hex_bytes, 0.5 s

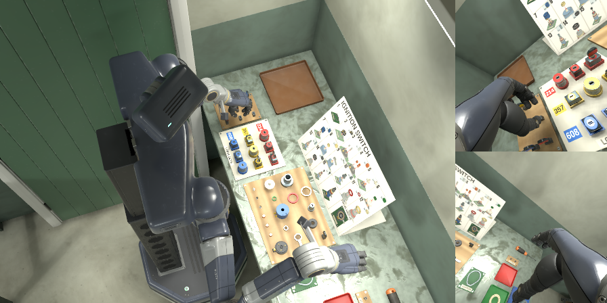R 272 1393 338, 0 100 0, 96 0 29, 96, tips 15 -12 123, 21 106 124, 4 106 125, -13 107 122, -28 104 102. L 12 1720 1001, 1 100 0, -95 1 -32, 21, tips 15 -28 124, 23 -65 126, 6 -64 125, -10 -40 66, -21 -40 59. Base. Camera 1838, -2 90 44, 100 2 0

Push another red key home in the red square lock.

8037F77FC80080080000080080080080080080080080080080080080080080080068DA0FA907E07F9837C6E800800800800800800800800800800800800800800800800800800
